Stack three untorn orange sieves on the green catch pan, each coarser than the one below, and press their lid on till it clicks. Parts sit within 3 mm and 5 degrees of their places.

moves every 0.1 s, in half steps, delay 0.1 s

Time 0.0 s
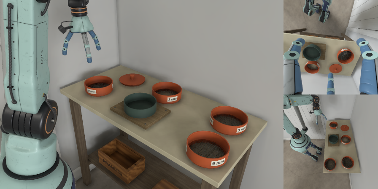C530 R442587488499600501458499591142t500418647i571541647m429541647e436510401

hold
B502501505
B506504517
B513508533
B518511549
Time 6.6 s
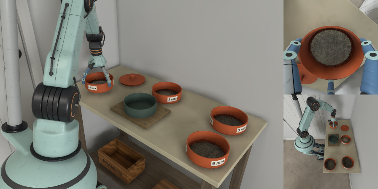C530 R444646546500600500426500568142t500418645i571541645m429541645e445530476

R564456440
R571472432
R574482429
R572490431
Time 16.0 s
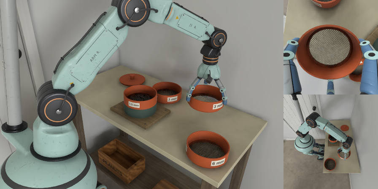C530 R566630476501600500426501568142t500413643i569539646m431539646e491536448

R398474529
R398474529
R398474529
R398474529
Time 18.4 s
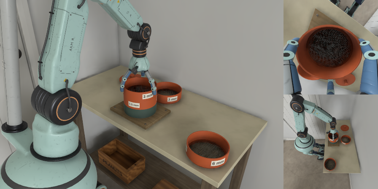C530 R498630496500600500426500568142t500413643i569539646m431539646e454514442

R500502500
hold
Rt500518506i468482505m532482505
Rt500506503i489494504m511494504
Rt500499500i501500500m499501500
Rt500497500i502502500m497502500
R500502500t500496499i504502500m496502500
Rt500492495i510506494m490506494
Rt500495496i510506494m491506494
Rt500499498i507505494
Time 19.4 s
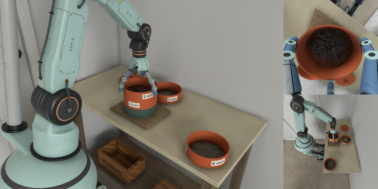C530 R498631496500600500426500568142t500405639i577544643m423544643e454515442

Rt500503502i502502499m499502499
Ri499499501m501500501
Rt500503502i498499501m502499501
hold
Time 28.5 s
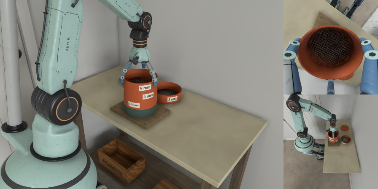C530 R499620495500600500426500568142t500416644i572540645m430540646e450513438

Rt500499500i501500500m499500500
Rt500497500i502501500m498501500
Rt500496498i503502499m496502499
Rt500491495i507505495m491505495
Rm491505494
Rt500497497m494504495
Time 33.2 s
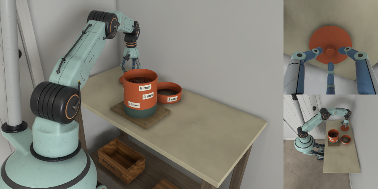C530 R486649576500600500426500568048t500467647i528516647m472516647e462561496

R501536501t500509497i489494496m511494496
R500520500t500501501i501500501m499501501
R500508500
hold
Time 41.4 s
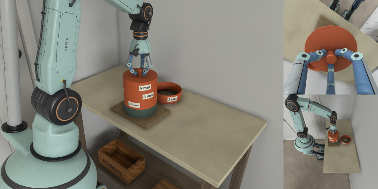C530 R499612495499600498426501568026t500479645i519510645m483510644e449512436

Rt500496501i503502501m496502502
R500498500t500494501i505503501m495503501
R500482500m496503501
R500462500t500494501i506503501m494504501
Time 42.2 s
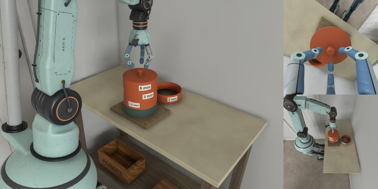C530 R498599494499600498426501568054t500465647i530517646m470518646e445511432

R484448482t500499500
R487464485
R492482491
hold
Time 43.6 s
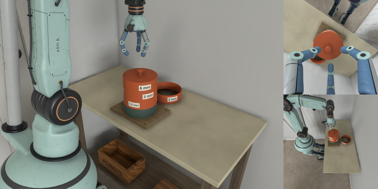C530 R495587490499600498426501568059t500462646i533519646m467519647e440509425

done
